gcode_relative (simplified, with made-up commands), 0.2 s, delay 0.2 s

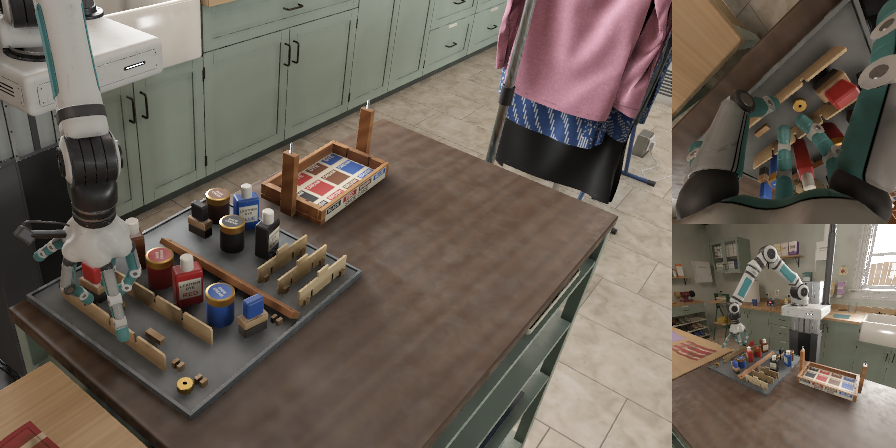R 501 -247 968, -9 1 -100, 10 100 0, 30, tips 0 -22 147, 113 -36 129, 14 19 147, -14 19 147, -112 -36 130. Base. Camera 1215 -725 1683, -43 70 -57, 82 57 9

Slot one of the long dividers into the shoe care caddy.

G91 G1 X1.0 Y0.3 Z-5.6 A-0.2 B-0.2 C0.5 S15.9
M100 (thumb) 0.0 1.0 2.3
M100 (middle) -0.6 -0.8 1.9
M100 (ring) 0.7 -1.3 1.9
M100 (little) -1.3 -0.2 -1.3
